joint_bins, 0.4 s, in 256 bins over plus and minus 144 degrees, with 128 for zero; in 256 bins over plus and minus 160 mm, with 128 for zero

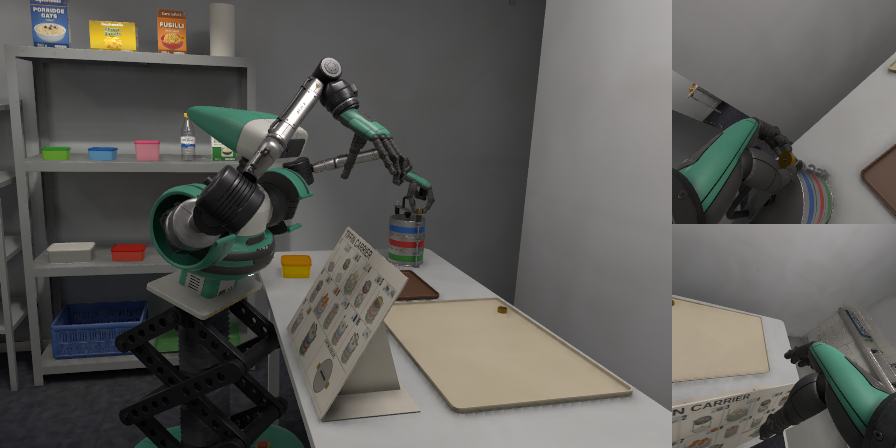R joints 130 37 -57 97 81 -115 55, 494 -136 1169, 0 0 -100, 100 0 0, 96, tips 15 -12 123, 21 106 124, 4 106 125, -13 107 122, -28 104 102. L joints 87 114 -58 93 92 -68 10, 395 659 962, -1 0 -100, -88 -47 1, 20, tips 17 -32 124, 24 -65 125, 6 -67 125, -9 -40 63, -21 -39 57. Torso joints 126. Base. Camera 867 -1206 1312, -38 90 -21, 92 39 3

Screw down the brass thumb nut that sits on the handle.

128 128 128 128 128 128 128 255 128 128 128 128 128 128 128 128 128 128 128 128 128 128 128 132 120 128 111 144 116 87 56 128 136 129 128 123 129 128 123 129 128 128 129 128 128 130 128 128 128 128
